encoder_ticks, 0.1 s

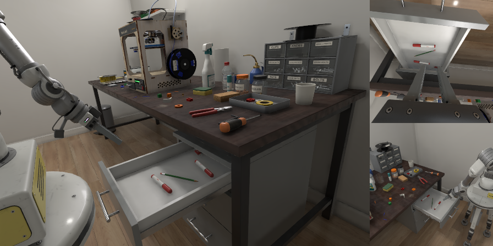R joints -3 45 -37 143 31 -19 37, 256 -294 222, 0 -61 -79, 100 0 -1, 30. Torso joints 164. Camera -417 -159 490, 80 -50 -34, -55 -83 -8
2008,2561,1631,3676,2405,1829,2475,30,164

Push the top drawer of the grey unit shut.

1963,2642,1703,3651,2477,1814,2531,30,164
